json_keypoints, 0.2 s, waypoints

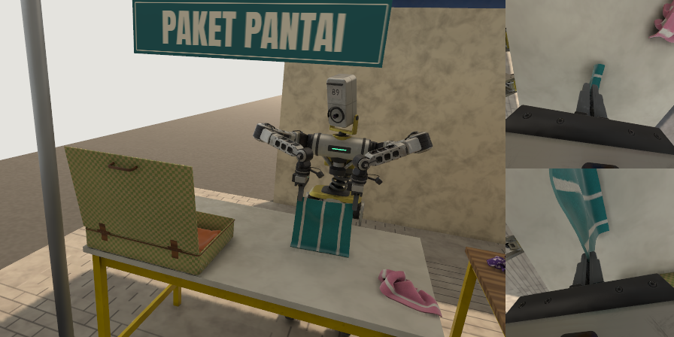R 438 -122 223, -1 0 -100, 100 0 -1, 3. L 436 125 223, -2 0 -100, 100 0 -2, 3. Base. Camera 1986 142 808, -91 -30 -28, -33 94 6
{"right": {"points": [439.7, -122.2, 343.5, 426.8, -122.1, 223.6, 449.4, -122.0, 223.3]}, "left": {"points": [438.2, 124.8, 343.4, 447.8, 124.7, 223.3, 424.9, 124.6, 223.6]}, "base": [0.0, 0.0, 0.000]}

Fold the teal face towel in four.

{"right": {"points": [422.8, -121.6, 327.3, 407.0, -122.2, 207.9, 427.0, -122.1, 207.0]}, "left": {"points": [421.2, 125.3, 327.3, 428.6, 125.0, 206.9, 403.5, 124.9, 208.0]}}
